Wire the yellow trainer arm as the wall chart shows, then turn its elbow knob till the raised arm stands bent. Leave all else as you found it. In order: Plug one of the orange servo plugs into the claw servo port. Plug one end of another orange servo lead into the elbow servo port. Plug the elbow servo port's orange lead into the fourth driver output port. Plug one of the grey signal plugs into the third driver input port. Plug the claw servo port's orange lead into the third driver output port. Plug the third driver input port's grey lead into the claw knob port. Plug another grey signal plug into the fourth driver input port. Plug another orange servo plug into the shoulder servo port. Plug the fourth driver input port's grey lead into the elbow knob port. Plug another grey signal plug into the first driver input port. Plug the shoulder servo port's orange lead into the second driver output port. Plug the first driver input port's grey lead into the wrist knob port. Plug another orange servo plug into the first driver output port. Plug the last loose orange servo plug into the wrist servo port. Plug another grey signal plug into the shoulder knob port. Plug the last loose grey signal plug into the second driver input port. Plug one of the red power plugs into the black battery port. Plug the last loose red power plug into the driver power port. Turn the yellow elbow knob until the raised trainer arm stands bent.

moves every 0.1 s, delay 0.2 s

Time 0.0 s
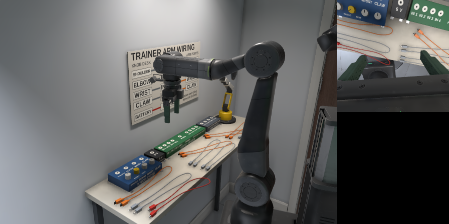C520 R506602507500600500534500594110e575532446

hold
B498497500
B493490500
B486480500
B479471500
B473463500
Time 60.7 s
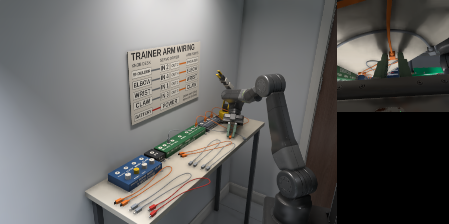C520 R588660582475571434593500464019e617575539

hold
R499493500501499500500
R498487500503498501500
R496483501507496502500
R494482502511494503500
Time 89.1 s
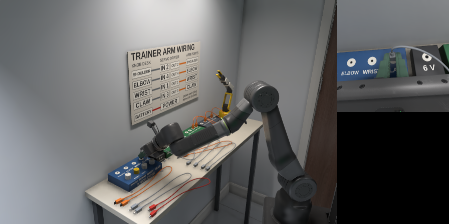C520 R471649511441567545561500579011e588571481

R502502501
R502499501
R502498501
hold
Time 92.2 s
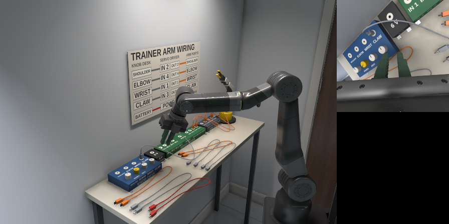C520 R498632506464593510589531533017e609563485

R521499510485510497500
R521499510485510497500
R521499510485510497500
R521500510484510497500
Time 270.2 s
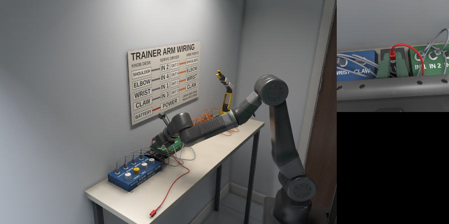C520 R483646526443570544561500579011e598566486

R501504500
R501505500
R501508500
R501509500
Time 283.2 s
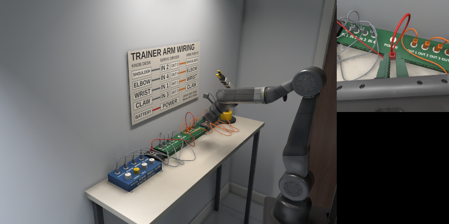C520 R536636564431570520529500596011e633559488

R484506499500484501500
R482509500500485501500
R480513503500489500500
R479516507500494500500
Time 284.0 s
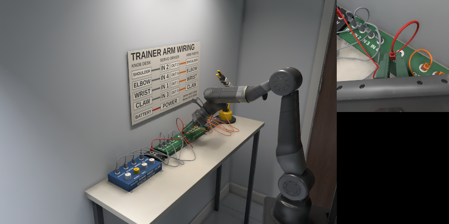C520 R521645567428570500500500600011e617562503

R498500504
hold
hold
hold
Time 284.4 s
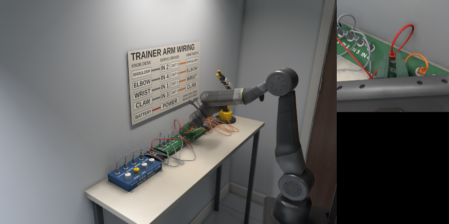C520 R518647571428569508511500599011e615563503

R497501496500498500500
R493502492500496500500
R489502488500494500500
R488501486500492500500
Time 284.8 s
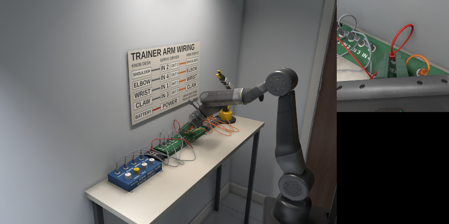C520 R517647570428569507509500600011e615563503

R493500491500494500500
R499499498500497500500
R507499505
R512499511
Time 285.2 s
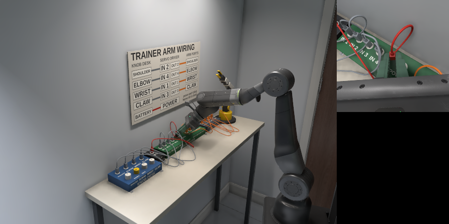C520 R513648565428570500500500600011e612564504

R512499512
R509499508
R505499504
hold
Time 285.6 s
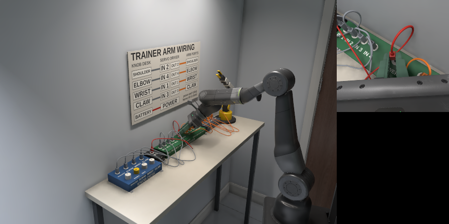C520 R517648570428569500500500600011e613564506

hold
hold
R501492497500503501500
R502485495500508501500
R503481494500513500500
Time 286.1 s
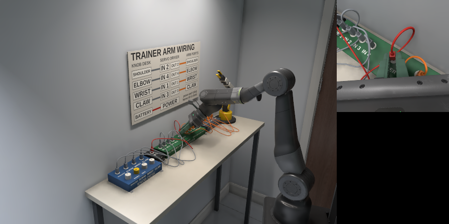C520 R517647570428570500500500600011e613564506

R503482495500517500500
R502487496500519500500
R500493498501519500500
R499496499501519500500
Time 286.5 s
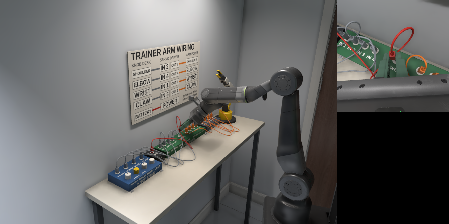C520 R518641569428569510514500599011e619561499

R500497499500520500500
R500498499500520500500
R499500500500520501500
R498502501500520501500
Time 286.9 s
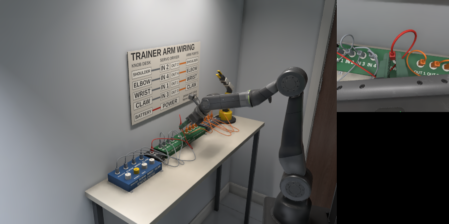C520 R518638568436570533545500589011e621561494

R497503501500519501500
R497502501501515501500
R499501501501511500500
R500500501500506500500
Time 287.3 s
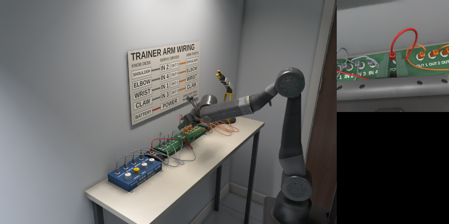C520 R517639568446569548566500575011e617561494

hold
hold
hold
R501503500
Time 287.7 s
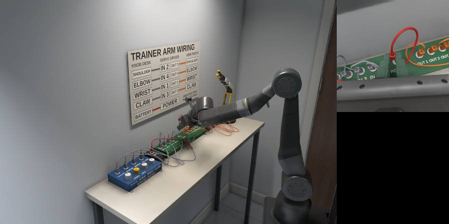C520 R517640569453569555576500565011e615561494

R502507501500499500500
R502511503500498500500
R502513503500498500500
R502512502500498500500
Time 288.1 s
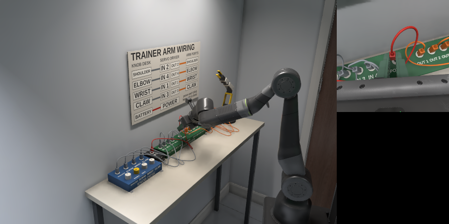C520 R517642569453569555575500566011e615562494

R502508501
R501504501
hold
hold
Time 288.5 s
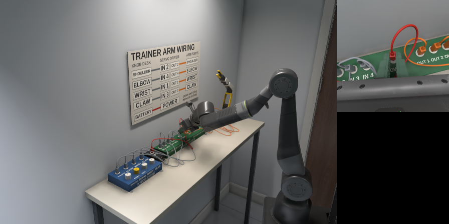C520 R517647570451569554574500567011e613562496

hold
R500501500500500501500
R500503499500500502500
R501504499501500502500
R501503499
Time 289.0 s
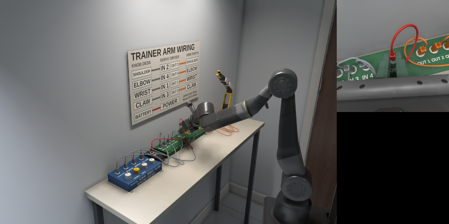C520 R517647570451569554574500567011e613562496

R500505500
R500508500
R500509500
R500510500
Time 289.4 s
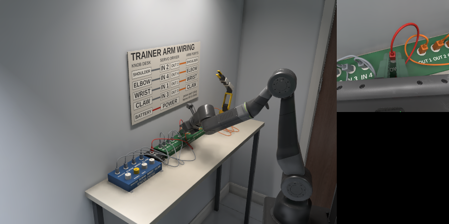C520 R517649570450567554574501567011e612562497

R500509500
R500506500
R500503500
R500499500
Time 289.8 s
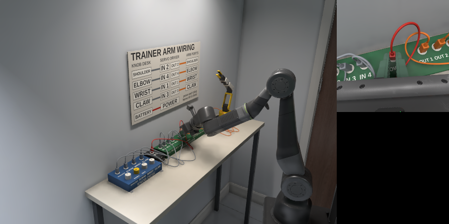C520 R517650570449567555574501567011e611563497

hold
hold
hold
hold
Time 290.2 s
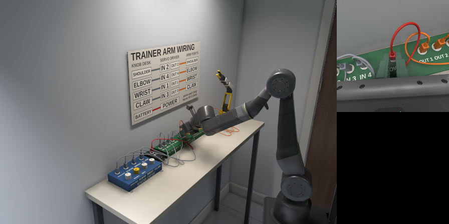C520 R517650570450568554574501567011e612563497

R500498500
R500498501
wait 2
R500498501500500501514
R500498501500500501506
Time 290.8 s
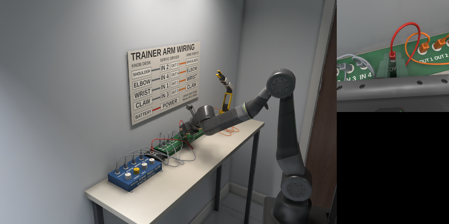C520 R517650570450568554574501567011e611563497

hold
hold
hold
hold
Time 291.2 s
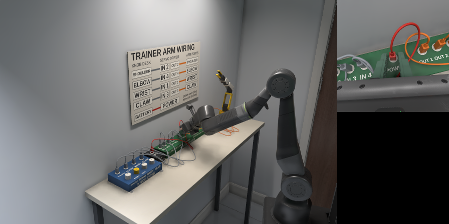C520 R517650570450568553574502567025e612563497

hold
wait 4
R501499499
hold
hold
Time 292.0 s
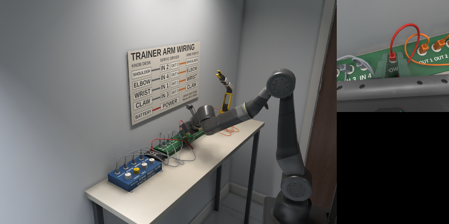C520 R517650571450568554574501567017e612563497

R501500499
hold
hold
R504495496
R508489491500499499500
